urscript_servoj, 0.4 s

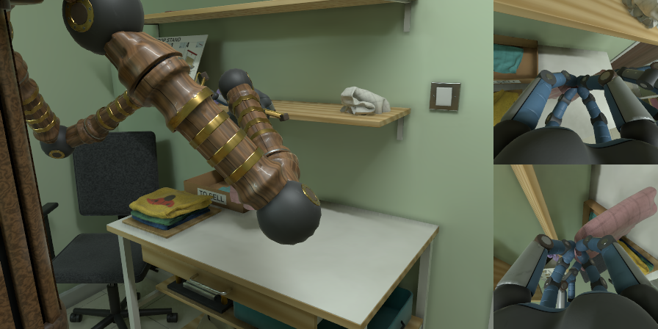R joints 73 43 -96 138 22 -67 -90, 660 -118 377, 78 38 -50, -60 69 -42, 7, tips 0 -12 174, 13 0 174, 1 14 175, -11 -2 173. L joints 46 41 -90 132 9 -79 -158, 656 -28 362, 75 -36 -55, 32 -54 78, 4, tips 0 13 174, 11 4 173, -2 -11 173, -14 1 175. Torso joints 453. Base. Camera -358 -874 617, 76 59 -28, 61 -79 -4
servoj([1.2781, 0.7428, -1.6810, 2.4100, 0.3777, -1.1656, -1.5649]) # right
rq_move(246) # right
set_thumb([0.000, -0.012, 0.174]) # right
set_index([0.013, 0.000, 0.174]) # right
set_middle([0.001, 0.014, 0.175]) # right
set_ring([-0.011, -0.002, 0.173]) # right
servoj([0.8025, 0.7228, -1.5765, 2.3116, 0.1648, -1.3801, -2.7635]) # left
rq_move(250) # left
set_thumb([0.000, 0.013, 0.174]) # left
set_index([0.011, 0.004, 0.173]) # left
set_middle([-0.002, -0.011, 0.173]) # left
set_ring([-0.014, 0.001, 0.175]) # left
set_torso([0.453])
set_base([0.000, 0.000, 0.0000])

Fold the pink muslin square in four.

servoj([1.1480, 0.7404, -1.6247, 2.4241, 0.2937, -1.2620, -1.5314]) # right
rq_move(255) # right
set_thumb([0.000, 0.001, 0.165]) # right
set_index([-0.009, 0.000, 0.158]) # right
set_middle([0.000, -0.011, 0.157]) # right
set_ring([0.010, 0.000, 0.159]) # right
servoj([0.8764, 0.9288, -1.7066, 2.3468, 0.1511, -1.3065, -2.7227]) # left
rq_move(255) # left
set_thumb([0.000, -0.001, 0.165]) # left
set_index([-0.010, 0.000, 0.158]) # left
set_middle([0.000, 0.010, 0.158]) # left
set_ring([0.011, 0.000, 0.158]) # left
set_base([0.000, 0.000, 0.0001])
